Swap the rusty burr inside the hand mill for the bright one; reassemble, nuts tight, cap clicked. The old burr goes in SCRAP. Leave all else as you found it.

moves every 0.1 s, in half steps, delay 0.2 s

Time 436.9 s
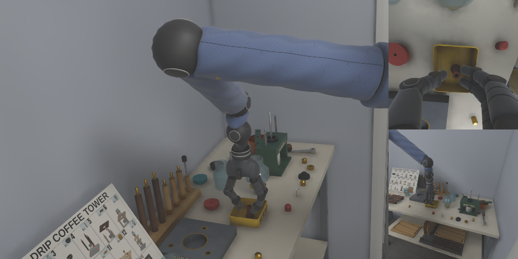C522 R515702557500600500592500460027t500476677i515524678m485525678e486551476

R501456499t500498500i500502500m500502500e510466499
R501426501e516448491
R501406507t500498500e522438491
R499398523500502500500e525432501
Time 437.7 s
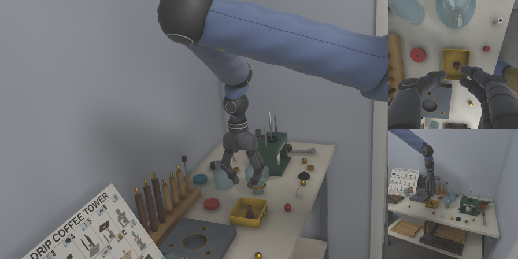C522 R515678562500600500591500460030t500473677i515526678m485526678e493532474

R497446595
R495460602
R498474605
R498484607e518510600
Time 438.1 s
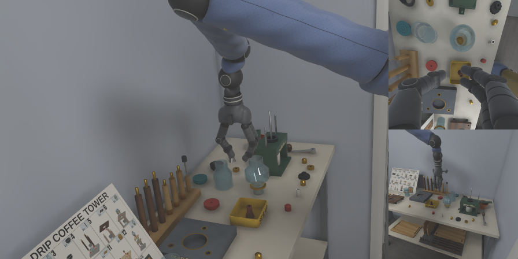C522 R514663581500600500592500460030t500473677i515526678m485526678e498523487

R496494609501502501500e521512603
R498502607
R498508607
R498516607
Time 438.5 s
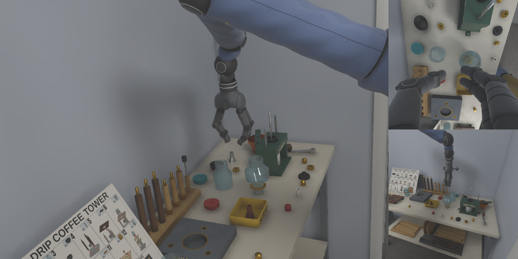C522 R512660604500600499591500459030t500473677i515526678m485526678e502524506

R498522605
R497528603501502501500e532544603
R497534600e536548605
R498544599e536560602
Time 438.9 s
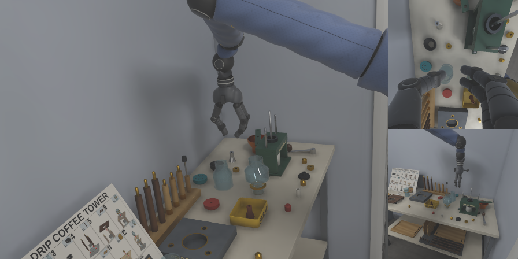C522 R512664628500600499591499459030t500473677i515526678m485526678e507531528

R497550595e538566598
R499560588e540574594
R498568581e540580588
R499576564e536584578
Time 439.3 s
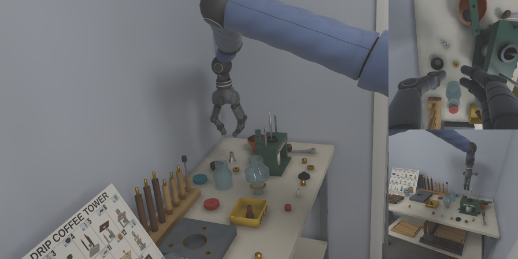C522 R511673650501600499591499458030t500473677i515526678m485526678e515541548

R499576547e530580562
R500564524504502502500e518562540
R500544506e507546523
R499520496
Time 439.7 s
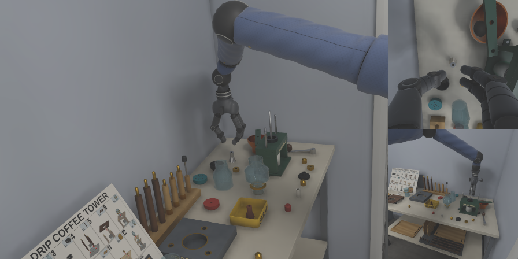C522 R510689665501600499591499458030t500473677i515526678m485526678e522556564

hold
hold
hold
hold
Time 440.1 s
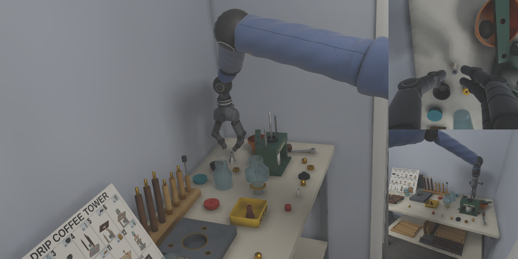C522 R510696666500600500590500457030t500473677i515526678m485526678e522560565

R499514496
R497530494
R499534496
R502526496
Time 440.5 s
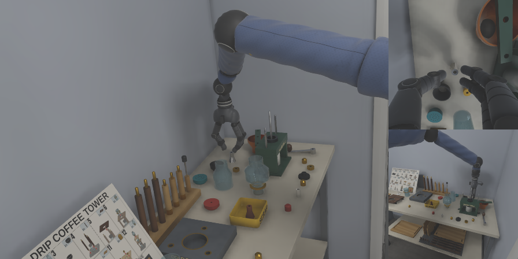C522 R509698665500600500590500457030t500473677i515526678m485526678e522561565

R502512496
hold
R503496497
Rt500505500i500495500m500495500
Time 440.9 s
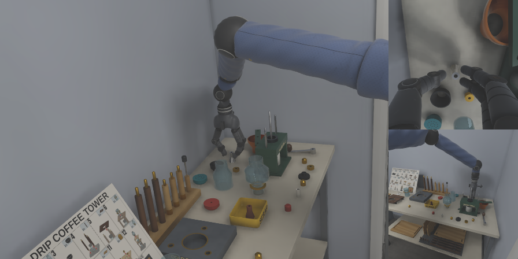C522 R509704665500600500590500457030t500473677i515526678m485526678e522566566

hold
Rt500505500i500495500m500495500
Rt500505500i500495500m500495500
Rt500505500i500495500m500495500
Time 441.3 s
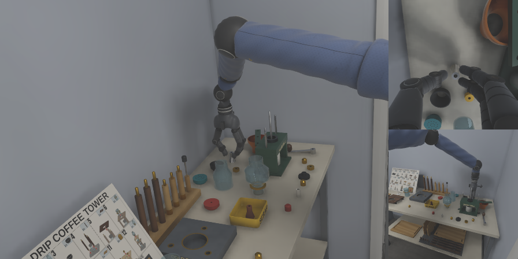C522 R509704665500600500590500457022t500477677i515522678m485522678e522566566

Rt500505500i500495500m500495500
Rt500505500i500495500m500495500
Rt500505500i500494500m500495500
Rt500502500i500498500m500495500
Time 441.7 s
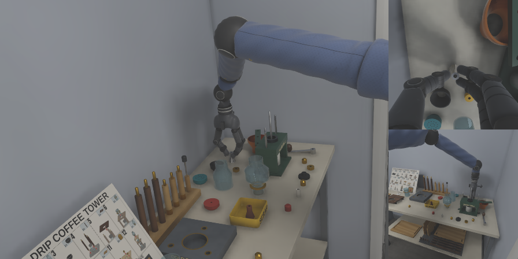C522 R509704665500600500590500457011t500483677i515517678m485517678e522566566

Rt500499500i500500499m500495500
Rm500495500
Rm500494499
Rt500505498i500497499m500499499
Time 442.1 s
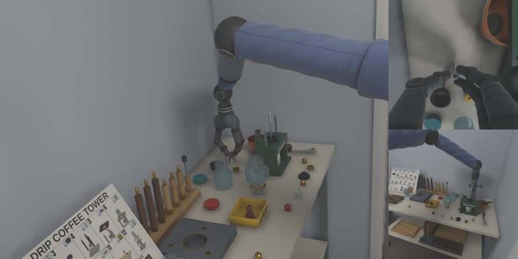C522 R509704665500600500590500457007t500484677i515515678m485512679e522566566

Rt500508497i500495499m500498498
Rt500506498i500496499m500501499
Ri500496499m500498499
Rt500505498m500497499
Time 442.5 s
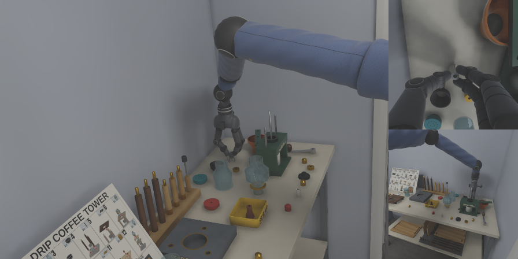C522 R509704665500600500590500457005t500485676i515514678m485511678e522566566

Ri500495499m500496499
hold
R500486497
R500470497
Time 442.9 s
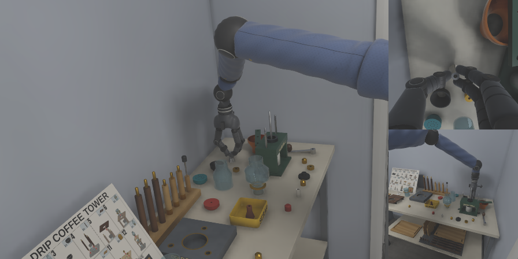C522 R509704665500600500590500457004t500486676i515514678m485510678e522566566

R502448496
R502430496
R509418492t500506498i500495498m500496498
R522414485t500507498i500494498
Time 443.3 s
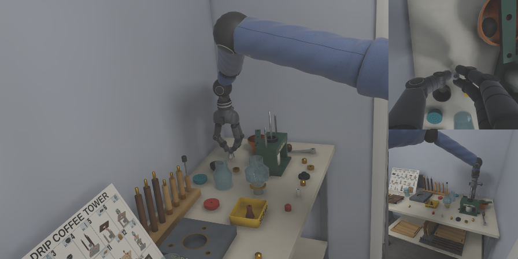C522 R509696665500600500590500457004t500486676i515514678m485510678e521562565

R535410479t500508497m500495498
R546406474
R554406470i500493497e512438484
R558406469e515438484
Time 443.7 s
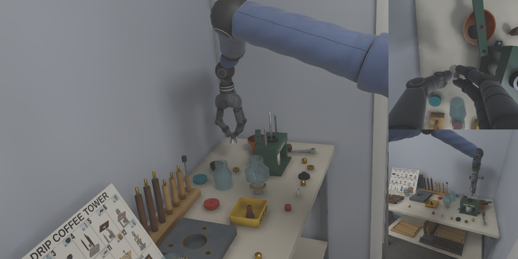C522 R514678662500600501590501457003t500486676i515514678m485510677e521549560

R560408467e512448484
R561410466
R561412466
R565412465
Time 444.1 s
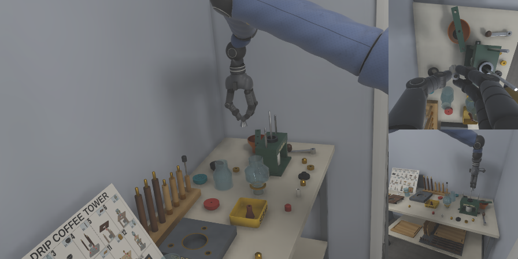C522 R526659656499600501590501457003t500487676i515514678m485510677e521534552

R567416463
R568424462
R561444466
R551470473
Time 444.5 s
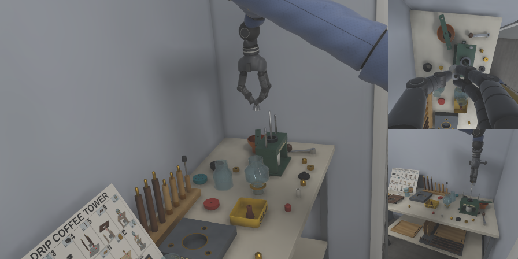C522 R540641649499600501590501457003t500487676i515514678m485510677e522522544

R535498482
R516516491
R506522495e503516521
R503516497
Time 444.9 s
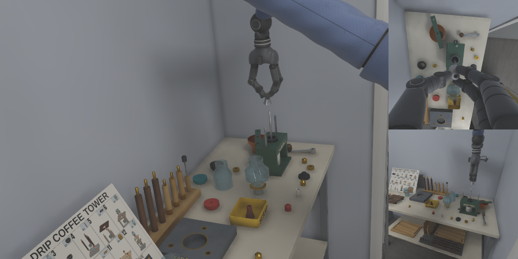C522 R549637644500600501590501457003t500487676i515514678m485510677e523518541

R503508497
hold
hold
hold
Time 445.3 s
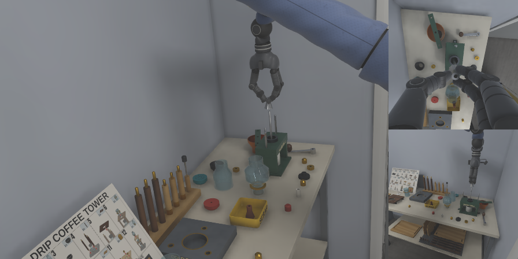C522 R549641644500600500590500457003t500487676i515514678m485510677e522520542

R503496497
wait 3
R503500497499500501500
R506506497
R509510498
R506512497
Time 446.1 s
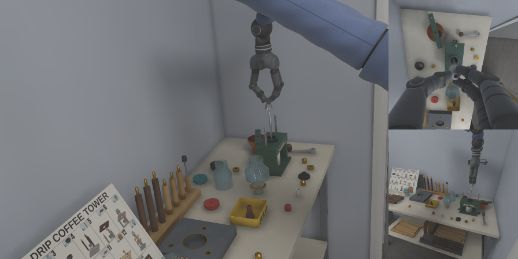C522 R549642644500600500590500457003t500487676i515514678m485510677e522520542

R503512497
R502512496
R503506497
R503500497
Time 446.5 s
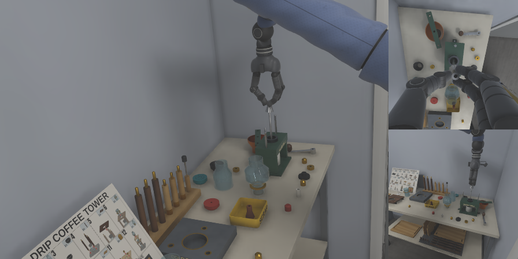C522 R550645644500600500590500457003t500487676i515514678m485510677e522522543

hold
hold
hold
R503514497
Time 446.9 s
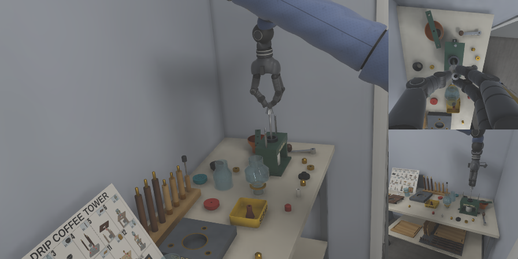C522 R550646644500600500590500457003t500487676i515514678m485510677e522523544

R501532499
R501546499
R501552499
R504556499
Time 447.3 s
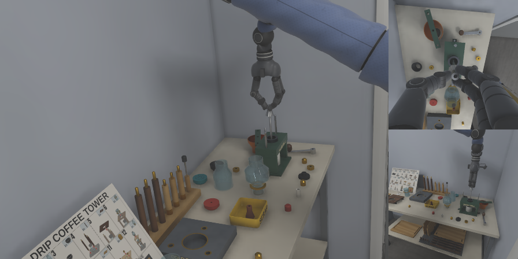C522 R550650644500600500590500457002t500486676i515513678m485509677e521525545

R504554499
R504554499
R504552499
R504552499e499538523
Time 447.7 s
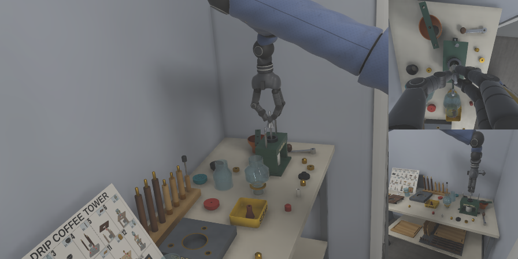C522 R549662644500600499590500457002t500486676i515513678m485509677e519532548

R504548499e500534521
R504536499e501530518
R504524499t500506498i500496499m500498499e501524516
Rt500502500i500499500m500499500
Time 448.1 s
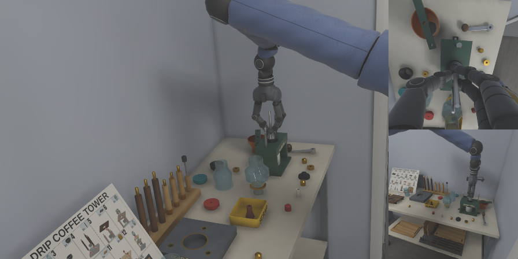C522 R549674644500600499590500457002t500486676i515513677m485509677e518539551

R503500500t500499500i500501500m500501500
R503496500t500498500i500502500m500502500
Rt500497500i500504500m500504500
Rt500496500i500505500m500505500
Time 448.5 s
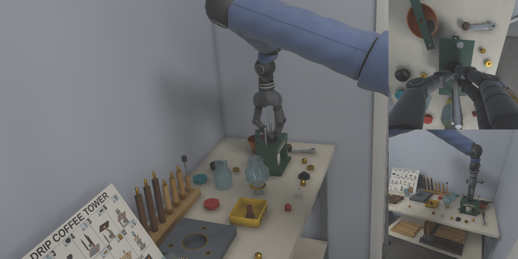C522 R549678644500600499590500457003t500485677i515513678m485509677e518541552

Rt500493500i500507500m500511501
Rt500493499i500505500m500511500
Rt500493499i500502500
Rt500498500m500502500
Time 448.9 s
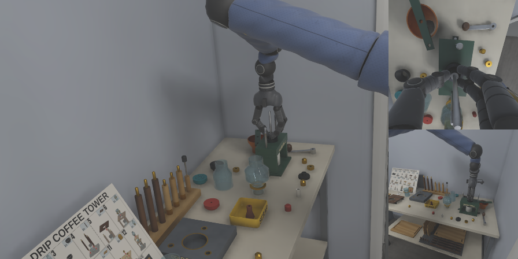C522 R550678644500600500590500457013t500481677i515518678m485515677e518541552

Rt500501501
hold
hold
Rt500501500
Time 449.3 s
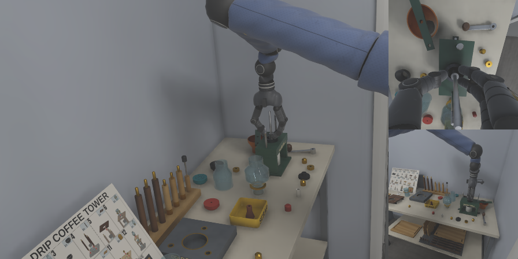C522 R550678644500600500590500457023t500476676i515521678m485522678e518541552

hold
R503494497
R503480497
R500460497
R500440497
R502426496t500496500i500504501m500504501
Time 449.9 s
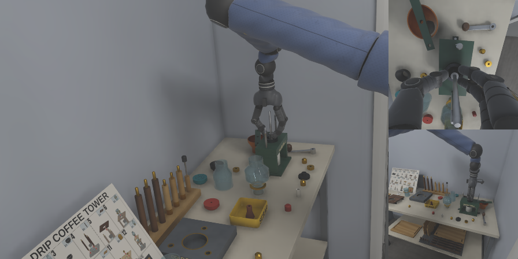C522 R550676644500600500590500457021t500478677i515520678m485521678e518540551

R503418497
R501418499t500497500i500504500m500503500
R501420499e519460494
R502424496e517460492
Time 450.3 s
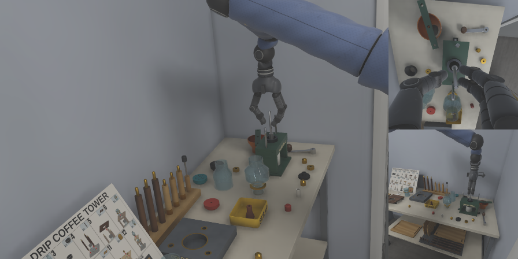C522 R550662644499600500590501457026t500475677i515523678m485523678e519532547

R504436483500502500500e509468486
R507458466500506500500e500478479
R511490441500510500500
R515516421499512499500
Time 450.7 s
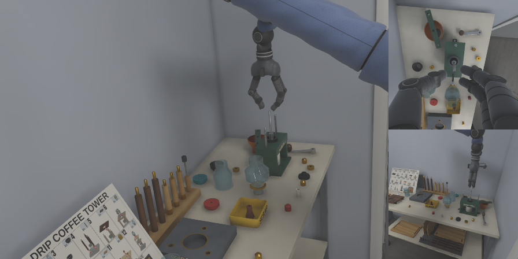C522 R550647643499600500590501457028t500474677i515525678m485524678e521522543

R518536410499514499500
R518550410500516500500
R520556412500520500500
R519560415499520499500e473526476
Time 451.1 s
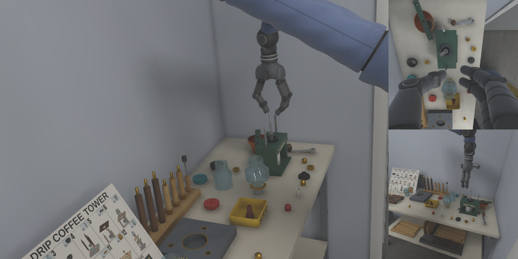C522 R553649628500600500586500449028t500474677i515525678m485524678e515522533

R518562416499520499500e475524479
R518566419500522500500e474532483
R516568420500522500500
R515570421499520499500
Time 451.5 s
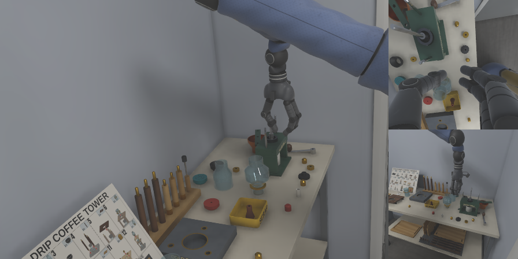C522 R556663610500600500578500437028t500474677i515525678m485524678e509526525

R516572426499518499500
R516574429500516500500
R514576438500514500500
R512572451500512500500e484552512
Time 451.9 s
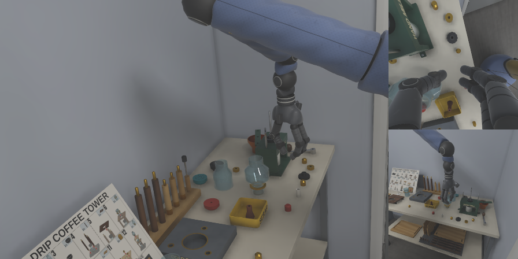C522 R559679594500600500567500426028t500474677i515525678m485524678e503534522

R509556468500508500500
R505536485
R503518494
hold
